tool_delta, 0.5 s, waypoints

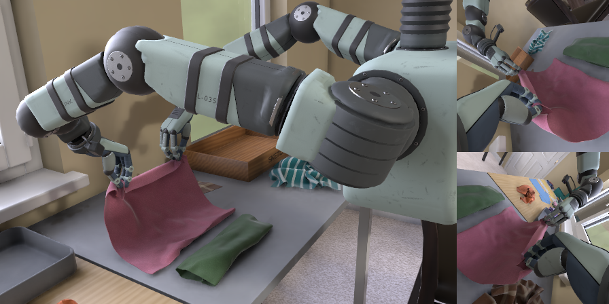R -135 344 981, -3 100 -2, -58 -4 -81, 0, tips 13 40 101, 18 47 104, 3 49 104, -10 44 102. L -240 345 820, 3 100 3, -54 5 -84, 0, tips 14 -39 102, 18 -49 105, 3 -48 104, -11 -44 102. Base. Camera 1223, -1 33 94, 100 4 0

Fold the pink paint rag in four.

R484500513500500500500t502512494i499490496m501496498r500500500 L483501513500500500501t501486493i499511496m500504498r500499500 B500500500
